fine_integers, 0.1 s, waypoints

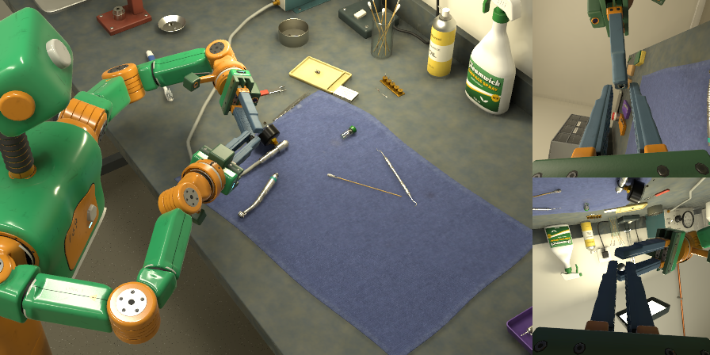R 363 234 154, 26 94 -23, -91 31 26, 9. L 365 258 150, 49 -87 -4, -31 -14 -94, 22. Camera 688 -887 1215, -18 69 -70, 97 22 -4
36283,23442,15401,-9593,16930,10960,934,36549,25758,15027,-9122,19810,-20973,2171

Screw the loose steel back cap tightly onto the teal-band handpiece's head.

36264,23417,15410,-9629,16872,10982,668,36637,25818,14936,-9161,19780,-20829,2171
